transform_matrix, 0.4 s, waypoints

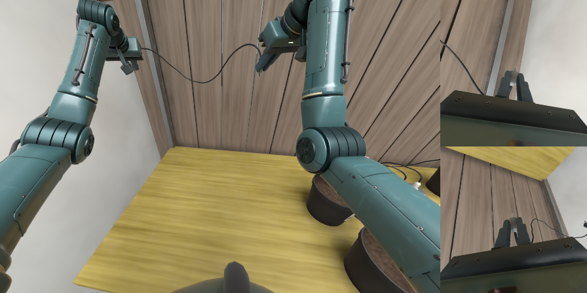R 638 -78 489, 60 35 -72, -52 85 -2, 14. L 711 388 477, 77 28 -57, -34 94 0, 14. Base. Camera 117 7 547, 82 7 -57, 9 -100 0
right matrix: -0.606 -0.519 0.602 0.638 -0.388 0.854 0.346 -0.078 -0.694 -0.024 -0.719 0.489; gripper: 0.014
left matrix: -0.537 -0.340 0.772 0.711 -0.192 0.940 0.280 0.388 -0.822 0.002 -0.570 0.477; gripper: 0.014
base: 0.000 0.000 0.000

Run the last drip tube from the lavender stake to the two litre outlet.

right matrix: -0.616 -0.501 0.608 0.635 -0.358 0.865 0.350 -0.079 -0.702 -0.003 -0.712 0.495; gripper: 0.000
left matrix: -0.537 -0.340 0.772 0.718 -0.196 0.940 0.278 0.387 -0.820 -0.002 -0.572 0.484; gripper: 0.000
